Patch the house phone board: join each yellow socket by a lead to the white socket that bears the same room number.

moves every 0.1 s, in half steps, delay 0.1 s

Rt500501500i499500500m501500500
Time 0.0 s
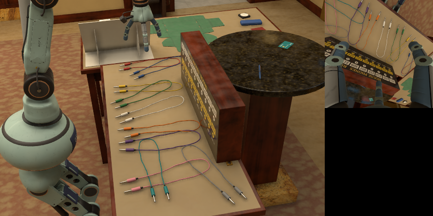C534 R472661617499600500483500599142t500418647i571541647m429541647e389599594

R497508499500504500500t500512500i490494500m510494500
R492522498500508500500
R485546497497516499500t500510499i491495499m509495499
R478572499495526499500t500507499i491495499m509495499
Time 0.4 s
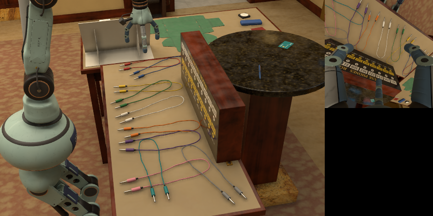C534 R471664617499600500488500599125t500429647i561535647m439535647e388599594

R477594500488536500500t500506500i490495500m510495500
R478604499484544500500t500505500i490494500m510494500
R484610500480546502500t500506500i489494500m511494500
R489608502477548504500t500507500i490494500m510494500
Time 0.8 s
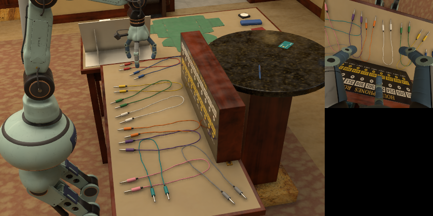C534 R466685616498599490516510598103t500437647i550529647m450529647e387599595

R495608503473548509500t500508500i490494500m510494500
R500608504470550513500t500509500i490494500m510494500
R504606502470550515500t500509500i490494500m510494500
R506606503472550519500t500509500i490494500m510494500
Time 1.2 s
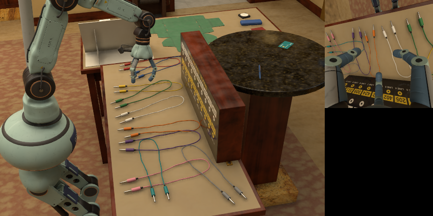C534 R465708616483595473548532582077t500447646i538522647m462522647e403605602

R507606500474548522500t500511500i490494500m510494500
R508610498475546524500t500512500i490494500m511494500
R505608497477542525500t500512500i489494500m511494500
R500604496483536522500t500512500i489494500m511494500
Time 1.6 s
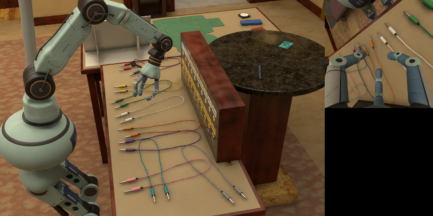C534 R466731616456583465564556552050t500461647i526515647m475515647e426623611

R493588492488526516500t500512500i490494500m510494500
R490566492494514510500t500512500i495497500m505497500
R493540495498506504500t500512500i496497500m504497500
R494524497t500504499i493496497m507496497
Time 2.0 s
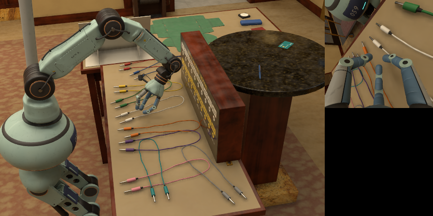C534 R464748614442574467564567537024t500476647i516509647m485509647e440640614

R497510499t500517491i475486484m524486484
Rt500506497i493496496m507496496
Rt500515493i485491489m515491489
Rt500496505i508507505m492507505
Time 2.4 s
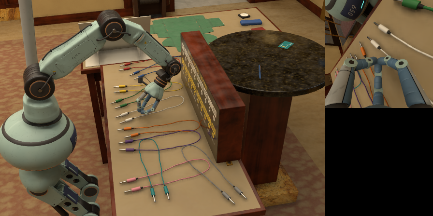C534 R463750614442574467565567536001t500488642i506502642m494501642e442642614

Rt500496503i501502502m499503502
Rt500495503i504504503m496504503
Rt500498502i505504503m495504503
Rt500499501
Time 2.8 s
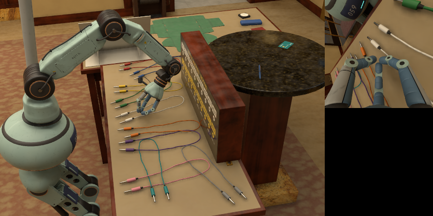C534 R463750614442574467565567536008t500485646i509505645m491505644e441642614

hold
R492500498
R477502497i501500500m499500500
R465506495500502500500
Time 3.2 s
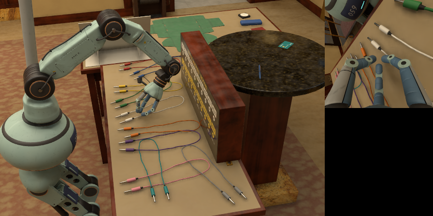C534 R462750614442574467565567536015t500484646i513508647m487508647e441642614

R455512494
R460522495502502499500
R476532498
R488532500
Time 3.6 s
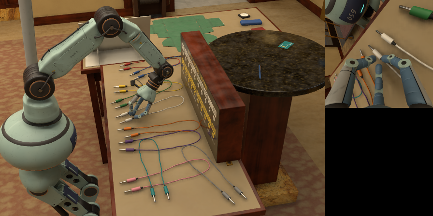C534 R454754613442575468566566536016t500484646i514508647m486508647e439638614

R497520499
R500508500
R499506498i500503501
Rm500504501
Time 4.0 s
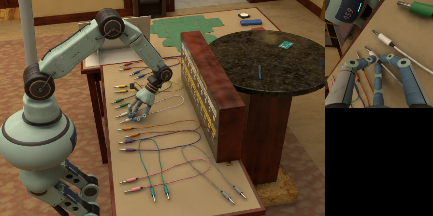C534 R453757613442575468566567536014t500484646i513505646m487505646e440640614

Ri501505501
Ri499503501m501503501
Ri480492490m520492490
hold
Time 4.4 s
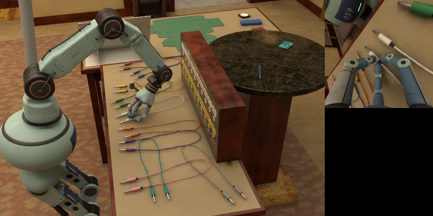C534 R453757613442575468566567536012t500484646i512505645m488505645e440640614

Ri485494492m515494492
Rt500502499i487497493m514497493
Rt500503499i487499493
Ri487499494m513498494
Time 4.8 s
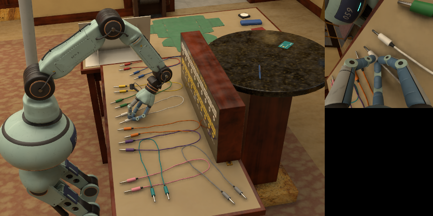C534 R453758613442575468565567536007t500483647i508501644m492501644e441641614

hold
hold
hold
R500486500
R503466501501496502500
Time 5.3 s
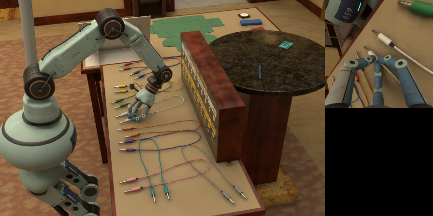C534 R453757613442575468565567536006t500484647i508502644m492502645e441641614

R505440501504486502500
R510422501506472506500
R517422502508454509500
R524434502511436515500
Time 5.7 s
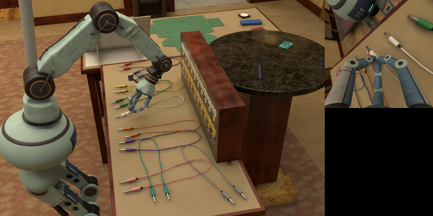C534 R455744613445574462557567548005t500485646i508502644m492502645e436634614

R528448504510426517500
R528462504508424518500
R527474503505424520500
R527480503503424521500
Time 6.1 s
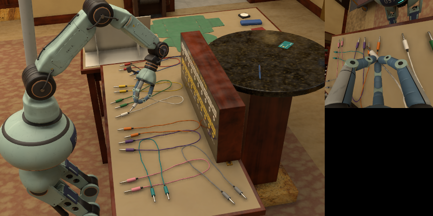C534 R461733613462572442515567573005t500485646i508502644m491502645e430629618

R529484502500422521500
R527488503498424520500
R527490503493422520500
R527490503491422519500
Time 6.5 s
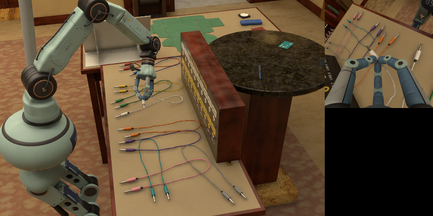C534 R468730613488568428463565567005t500485646i508502644m491502645e425626622

R528490500488422519500
R527490498487424517500
R530492499485424514500
R531494498484422512500
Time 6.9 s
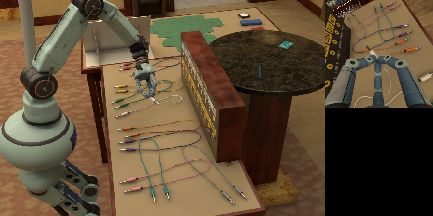C534 R475728613523562425425561527005t500485646i508502644m491502645e419622624

R537496497482424508500
R545500494480424505500
R557506490479426503500
R566512489480432502500
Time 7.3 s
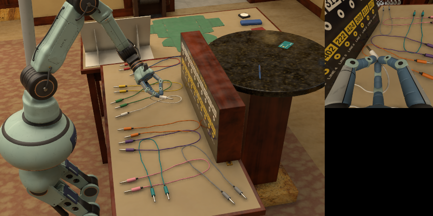C534 R485727612559555440421555473005t500485646i508502644m491502645e416618621

R575522486486444499500
R580530486490458499500
R571530486495476499500
R553522488498490497500
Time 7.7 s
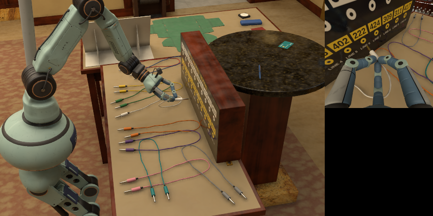C534 R502732610577551461437550441005t500485646i508502644m491502645e422620616

R533512492
R516506495
R508502498
hold
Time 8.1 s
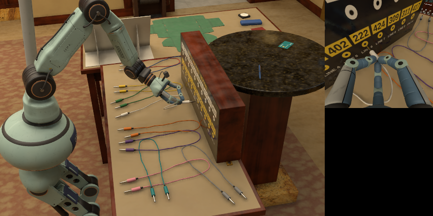C534 R508735609578549462439550439005t500485646i508502644m492502645e427624615

hold
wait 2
R499502498501496497500
R500502496501494495500
R501502495500494493500
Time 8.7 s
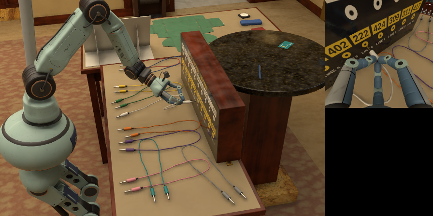C534 R508735609579549463440551438005t500485646i508502644m492502645e427625615

R502502496501494495500
R502502499501496497500
R504500500
R511500503
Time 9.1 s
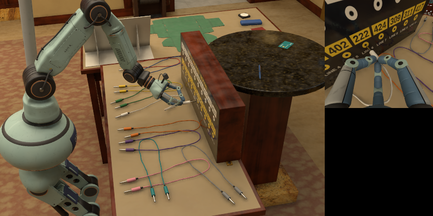C534 R509735608582546467444554437005t500485646i508502644m492502645e428625614

R518500503
R524500505
R526498505
R525498506
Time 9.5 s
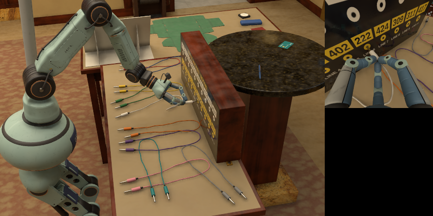C534 R512735609582546467444554437005t500485646i508502644m492502645e429626614

R526496508
R527498507
R530498508
R526500505
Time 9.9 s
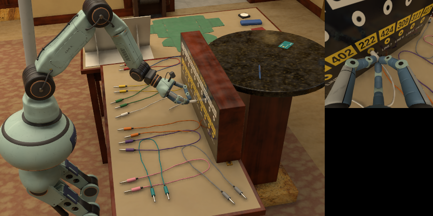C534 R516735610582546467444554437006t500485646i508503645m491503645e430628614

R520500502
Ri486494493m513494493
hold
hold
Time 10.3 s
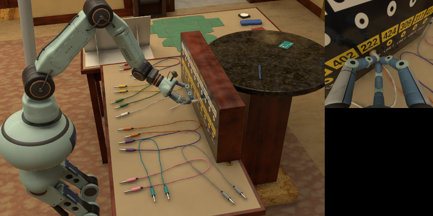C534 R518735610582546466444553437007t500486646i508505645m491505645e431628614

R502502499t500499501i507503502m494504502
R492502498i508504502m493504502
R492502498i508505502m493505502
R491500501i504503501m497503501
R482492506502502499500i499500500m500500499
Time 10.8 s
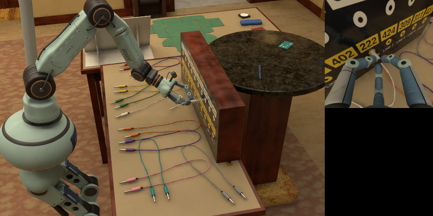C534 R518735610582546467444554437017t500485647i515508647m486508647e431628614

R470484508503508501500
R455476510506526506500m501499500
R445472509513546511500
R443474506520564514500m501500500
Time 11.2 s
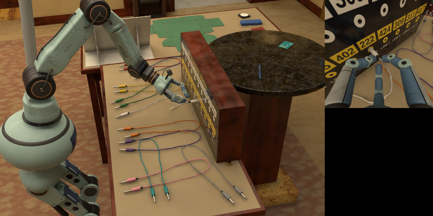C534 R511732611579548461439554443017t500484647i514508647m486508646e427624616

R448480498523574516500
R457486493527580514500
R463490489529582511500
R466494485532582507500
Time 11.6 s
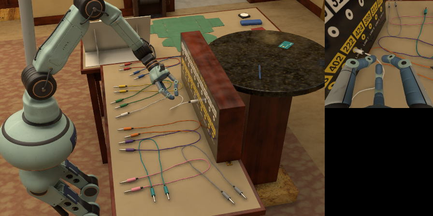C534 R499728610547563438416553491016t500484647i514508647m487508647e422622619

R470496480533582504500
R472498477532584500500
R474498476531584493500
R476500475526582489500
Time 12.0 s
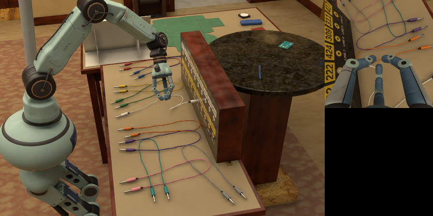C534 R491727607506579439428546552016t500484647i514508647m487508647e426623615

R476502470523582484500
R477506469519580482500
R477508469514582480500
R478510466504584479500
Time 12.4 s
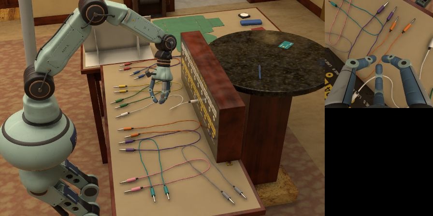C534 R485728602484589457478539589016t500484647i514508647m487508647e427622607

R478512466496582481500
R481518467489580485500
R483524466483582491500
R485532462478578501500
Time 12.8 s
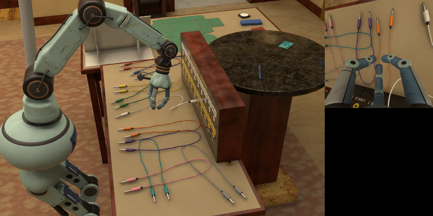C534 R480731595474591469539539583016t500484647i514508647m487508647e428621601

R485540462476576510500
R483552463478568518500
R483562466480558521500
R482560473487538517500
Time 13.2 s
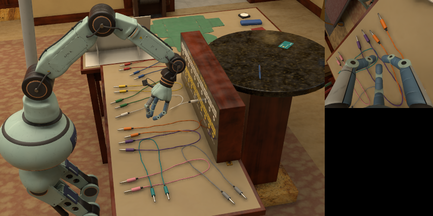C534 R476739587452584474572554543016t500484647i514508647m487508647e438632597

R484548484494518510500
R487532494
R494516497500502500500
hold
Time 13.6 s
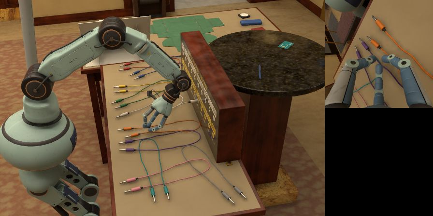C534 R472749584441578479573563526016t500484647i514508647m487508647e445642594

R500502500
hold
hold
hold
R487500501
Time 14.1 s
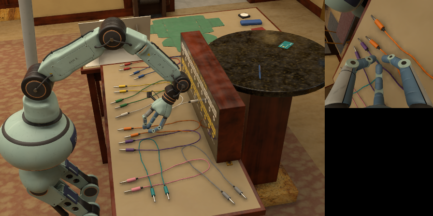C534 R472750584441578479574563525016t500484647i514508647m487508647e445642594

R470502501
R460510503500502500500
R455518503501502502500
R467528503
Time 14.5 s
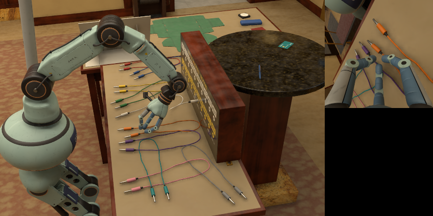C534 R467751584441578480574563525016t500484647i514508647m487508647e444639594

R480534502
R494526501
R498514501
hold
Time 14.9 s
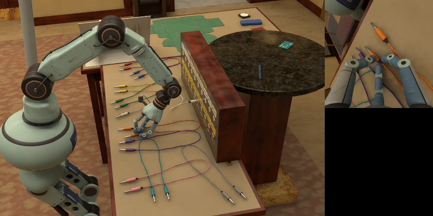C534 R462757584440577480573563525014t500484647i513506646m487506646e444641594

Ri501504501
R499506498m499504502
Ri502505502m499505502
Rt500500499i502506502
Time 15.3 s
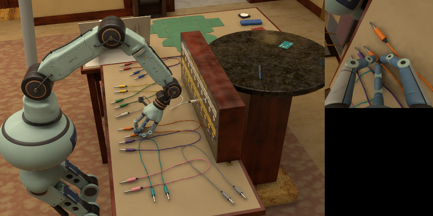C534 R462757584440577480573563525013t500484647i513505645m487505645e445641595

Ri489497497m510497497
Ri479492489m521492489
Ri481492490m518492490
Ri486495492m515495492
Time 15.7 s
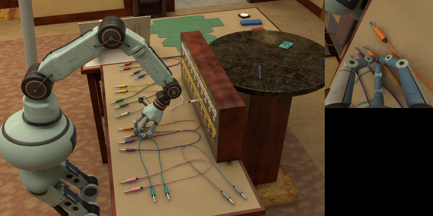C534 R462757584440577480573563525007t500483646i508503644m491503644e445641594

Rt500503499i486497493m514497493
Ri487498493
hold
hold
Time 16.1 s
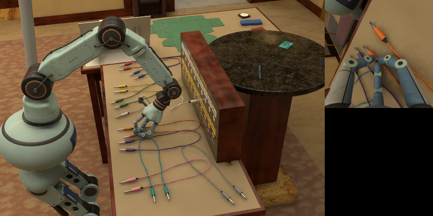C534 R462758584440577480573564525007t500482647i508501644m491501644e445641594

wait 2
R500486500
R502466499499504498500
R506440494495518499500
R511422491493534500500t500501500
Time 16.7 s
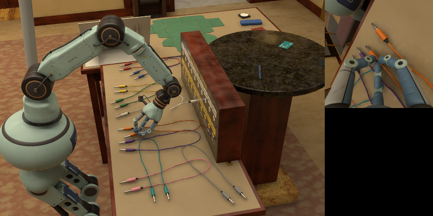C534 R462754584440578481574563524006t500484646i508501644m492501644e443639594

R518424487489552502500
R522436482485568502500
R527450479484578505500t500499500
R527464479485578506500m514498493
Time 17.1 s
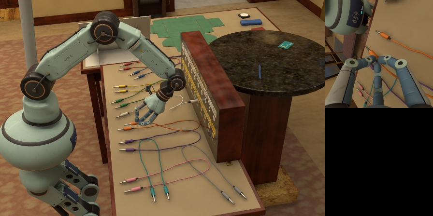C534 R465739582436577497576564490006t500484646i508501644m492501644e440634588

R525476479484578509500
R525480479485580511500
R526484480488580512500
R526486480489582513500
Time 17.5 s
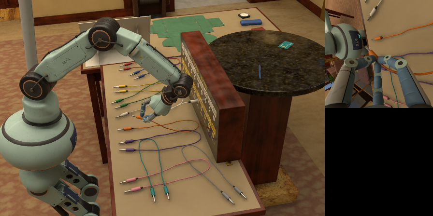C534 R471732579438574526552564443006t500483646i508501644m492501644e440635577

R523490480493580516500
R523490480496582516500
R523492480498580517500
R523492480498580517500
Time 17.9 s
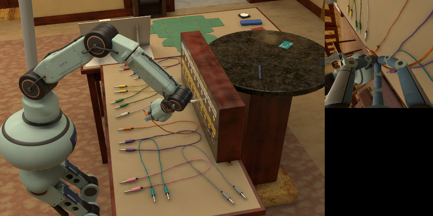C534 R477730575455570555502563422006t500483646i508501644m492501644e438636567

R524492481501582518500
R523492484505580516500
R524492486506578515500
R527494487509580516500
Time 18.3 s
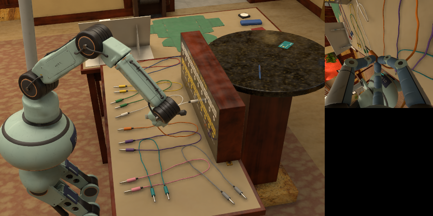C534 R483728572486565574450560438006t500483646i508501644m492501644e433632560

R531496489513580514500
R535500493513580511500
R546506499514580508500
R555514507515576505500
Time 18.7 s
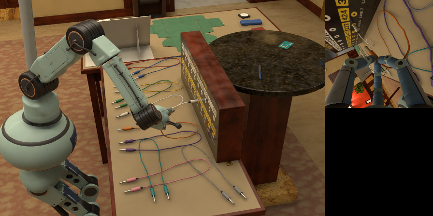C534 R491727570525559577419556483006t500483646i508501644m492501644e427627558

R566524517514562504500
R571530526511550503500
R563530528504530500500
R546524524502512499500
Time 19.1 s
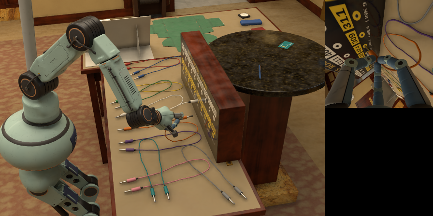C534 R506731572557554562419551529006t500483646i508501644m492501644e428626561

R531516517499504498500
R514510508499502498500
R505502504
hold
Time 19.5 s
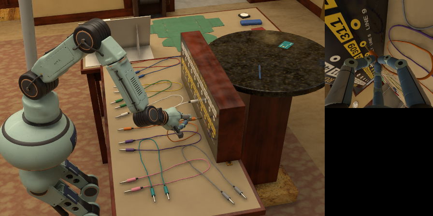C534 R513735575561554559421552534006t500483646i508501644m492501644e432630563

hold
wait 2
R500500504500502500500
R501500506501504497500
R504500507501506497500
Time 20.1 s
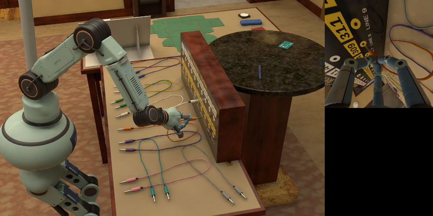C534 R513735576562553558422552535006t500483646i508501644m492501644e432630564

R503500505501506497500
R505500504
R508500502
R515500503
